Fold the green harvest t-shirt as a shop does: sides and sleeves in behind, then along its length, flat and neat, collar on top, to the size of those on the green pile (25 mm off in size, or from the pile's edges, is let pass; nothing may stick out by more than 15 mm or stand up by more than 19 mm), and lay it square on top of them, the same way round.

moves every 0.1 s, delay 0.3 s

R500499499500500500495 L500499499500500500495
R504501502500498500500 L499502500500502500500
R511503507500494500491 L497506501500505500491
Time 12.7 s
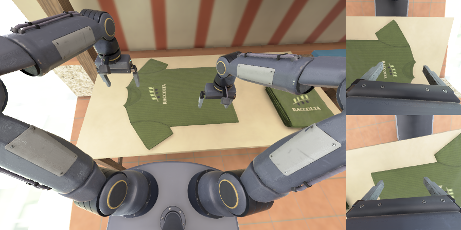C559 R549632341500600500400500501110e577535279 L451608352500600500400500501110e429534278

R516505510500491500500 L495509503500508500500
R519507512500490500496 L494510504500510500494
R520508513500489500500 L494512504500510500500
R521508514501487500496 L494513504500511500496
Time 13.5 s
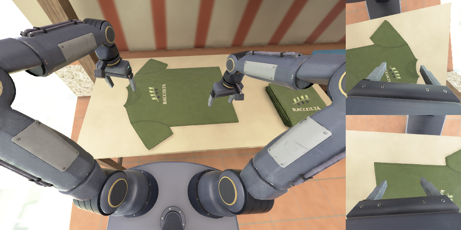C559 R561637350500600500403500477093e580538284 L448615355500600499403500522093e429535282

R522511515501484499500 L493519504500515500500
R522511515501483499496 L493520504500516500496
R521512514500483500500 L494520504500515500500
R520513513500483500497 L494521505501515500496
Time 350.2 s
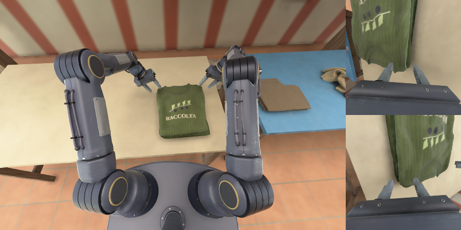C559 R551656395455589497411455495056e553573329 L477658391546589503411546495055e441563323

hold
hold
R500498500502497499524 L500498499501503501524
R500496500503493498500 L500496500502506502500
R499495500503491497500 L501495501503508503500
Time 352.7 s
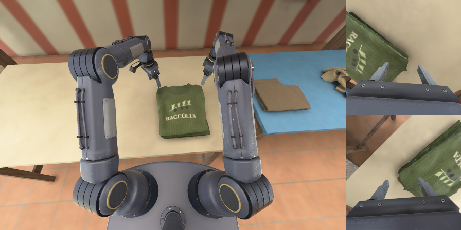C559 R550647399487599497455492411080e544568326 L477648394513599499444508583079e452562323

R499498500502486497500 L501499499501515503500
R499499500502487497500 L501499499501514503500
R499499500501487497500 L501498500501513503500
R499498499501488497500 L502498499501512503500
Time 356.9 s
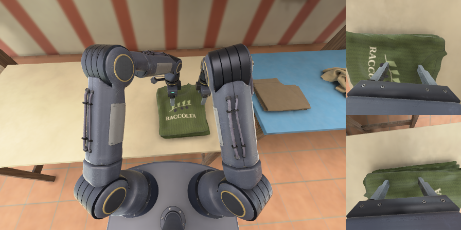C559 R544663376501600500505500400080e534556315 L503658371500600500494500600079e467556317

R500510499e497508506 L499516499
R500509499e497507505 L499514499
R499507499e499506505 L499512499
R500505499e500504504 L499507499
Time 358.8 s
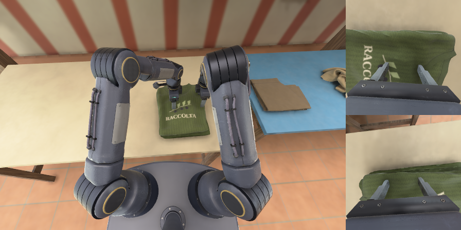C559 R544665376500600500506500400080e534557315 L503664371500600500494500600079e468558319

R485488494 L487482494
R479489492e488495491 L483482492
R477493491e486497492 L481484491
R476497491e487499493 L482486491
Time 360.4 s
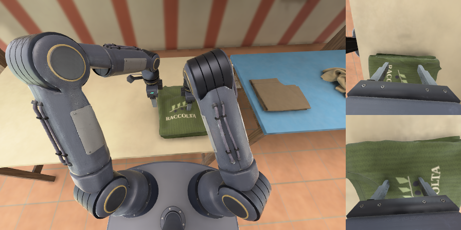C559 R525667369501600500506500400080e522557311 L478642359500600500495500600079e447541300

hold
hold
hold
hold
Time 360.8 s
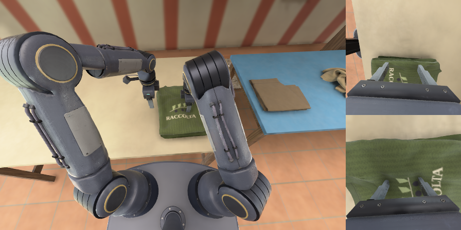C559 R524670369500600500506500400080e522558311 L476642358500600500495500600079e446540299

R501493499
R501487499
R500483499500500501500
R500482499
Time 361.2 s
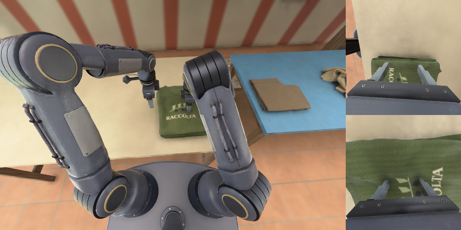C559 R525669369500600500506500400080e522557311 L476642358500600500495500600079e446540299

R500483499
R500485498500500500496
R501487494
R502488488e498491489
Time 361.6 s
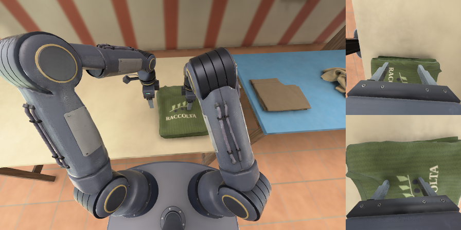C559 R525662369500600500506500400080e524554309 L476642358500600500495500600079e446540299

R502490480
R502491474500500500496
R503494471
R503496472500500500496
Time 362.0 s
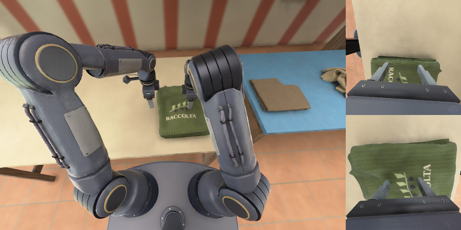C559 R525657364500600500506500400076e524549303 L476642358500600500495500600079e446540299

R503499471
R503502470500500500496
R503505471e499493487
R503507473500500500496
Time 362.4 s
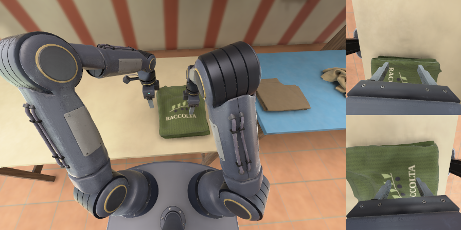C559 R526655352499600500506500400068e527543295 L476642358500600500495500600079e446540300

R502508481
R501509488500500500496
R500512493
R500514498
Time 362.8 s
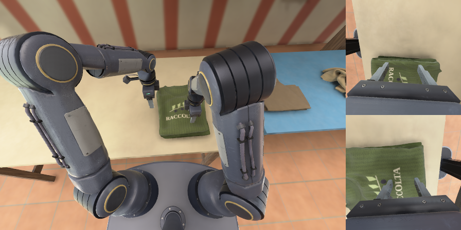C559 R527658342499600500506500400060e527540290 L476642358500600500495500600079e446540300

R500515499
R500517499
R500517499
R501514499
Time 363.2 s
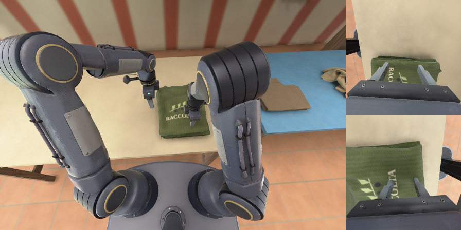C559 R527664340500600500506500400056e526542294 L476642358500600500495500600079e446540300

R500508499
hold
hold
hold
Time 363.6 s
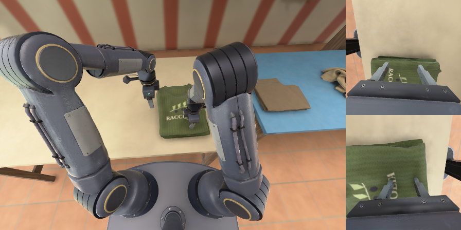C559 R527670340499600500506500400056e525545298 L476642358500600500495500600079e446540300

hold
R501493499 L501500497500500500530
R500486499 L503500494
R500481499500500499500 L504499492
R501479499e498492485 L504499491
R501478500 L504500489
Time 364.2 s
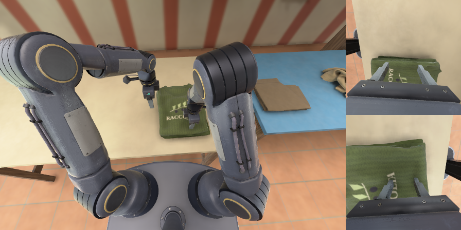C559 R527668340499600500506500400056e526544296 L476642357500600500494500600079e446540299

R503477500500500500540 L504500487
R509477501500500500540 L505500487
R516478503500500500540 L506500487500499500500
R520479504500500500540 L506500487
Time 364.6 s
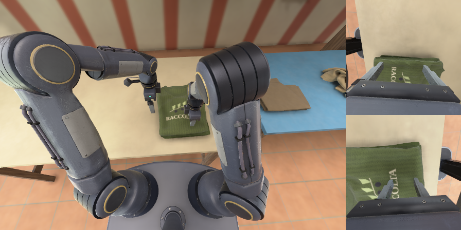C559 R527659340500600500506500400056e527540289 L478642353500600500495500600109e446539297

R522482504500500500533 L505500487
R522485503e511496497 L505500487
R521487503 L505500487
R520489504 L504500488
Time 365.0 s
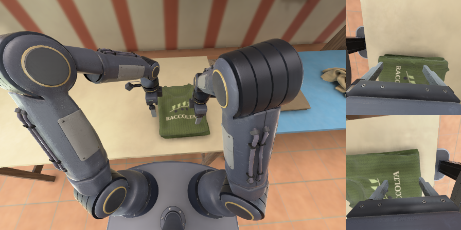C559 R534650342500600500506500400099e534536286 L480643348500600500494500600109e446537294

R520491504 L504500490e504498495
R518493503 L504500491
R515495502 L503500493
R509497501
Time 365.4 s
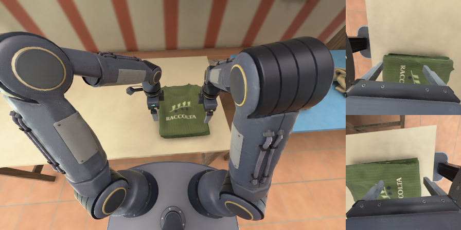C559 R544645344500600500506500400110e539534285 L482643343500600500494500600109e447536292

L500499498
hold
hold
hold
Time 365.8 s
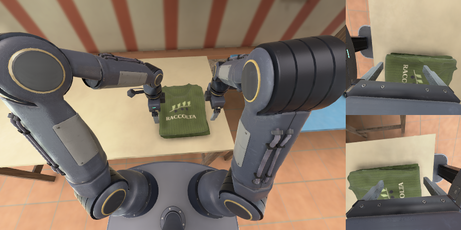C559 R549643345500600500506500400110e541534285 L483643341500600500494500600109e447535291

hold
R502497503 L497497503
R504494508 L495494508
R506491513 L493492512
R507490516 L492490515
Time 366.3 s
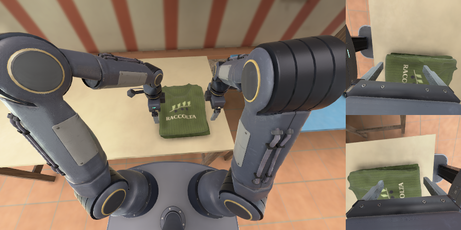C559 R549643345500600500506500400110e541534285 L483643341500600500494500600109e447535291

R508489517 L491489516
R509488518e499505510 L490488517
R508488517 L490489516
R507489516 L491489515
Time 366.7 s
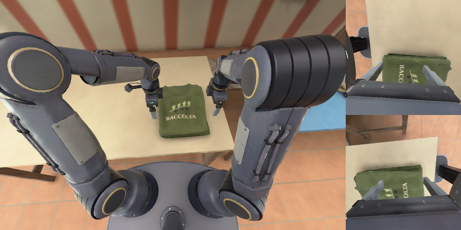C559 R552639351500600500506500400110e542535289 L480639347500600500494500600109e445536292

R507491514 L493491513
R506493510 L494493509
R503495504 L497496504
L499498501
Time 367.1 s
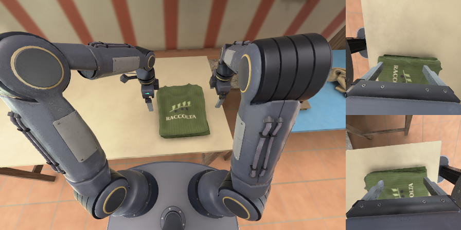C559 R555634359500600500506500400110e543537292 L476634354500600500494500600109e444537294

R500499499
hold
hold
hold
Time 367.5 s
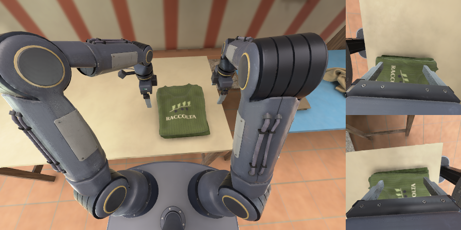C559 R556633361500600500506500400110e543537293 L475633357500600500494500600109e444537294

hold
hold
hold
hold
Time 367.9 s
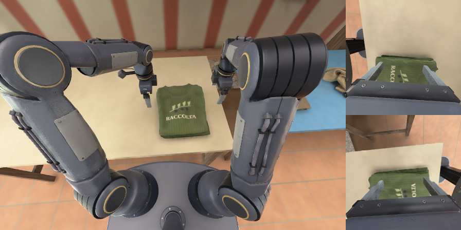C559 R556633361500600500506500400110e543538293 L475633357500600500494500600109e444537294

hold
hold
hold
hold
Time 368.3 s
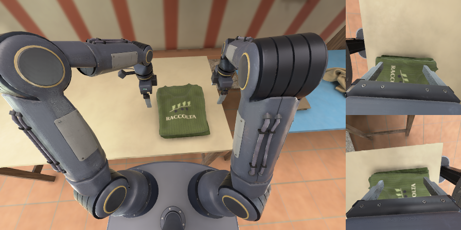C559 R556633361500600500506500400110e543538293 L475633357500600500494500600109e444537294

done
